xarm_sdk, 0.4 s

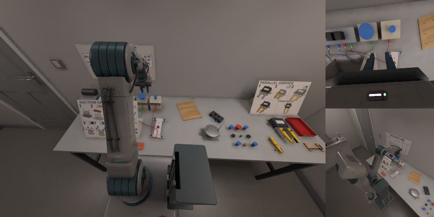R 91 -554 272, 0 -17 -98, -100 0 0, 31. Base. Head -87 48. Camera -72 71 789, 3 -66 -75, -100 -5 0
arm.set_servo_cartesian([91.1, -554.2, 271.7, -180.0, -10.0, -89.9])
arm.set_gripper_position(237)
base.move(0.0, 0.0, 0.0)
head.move(-87.0, 48.4)

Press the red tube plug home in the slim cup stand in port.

finish()
